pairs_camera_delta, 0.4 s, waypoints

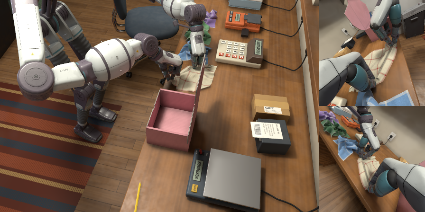R 53 -139 1382, 0 66 75, 98 -14 12, 0, tips 21 49 154, 25 67 156, 9 56 78. L 179 -210 1482, 0 67 75, -25 -72 65, 0, tips 21 -47 153, 25 -66 155, 9 -56 79. Base. Camera 1743, 0 -66 -75

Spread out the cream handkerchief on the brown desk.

R: position x=+0 y=-3 z=-4 thumb thumb_x=+1 thumb_y=+14 thumb_z=-5 index index_x=+2 index_y=-14 index_z=-5 middle middle_x=+0 middle_y=+0 middle_z=+0 | L: position x=+0 y=-12 z=-14 rotation rx=+0.1 ry=+0.0 rz=+0.0 grip=+1 thumb thumb_x=+1 thumb_y=-13 thumb_z=-4 index index_x=+2 index_y=+14 index_z=-5 middle middle_x=+0 middle_y=+0 middle_z=+0 | base forward=+0 left=+0 turn_left=+0.0
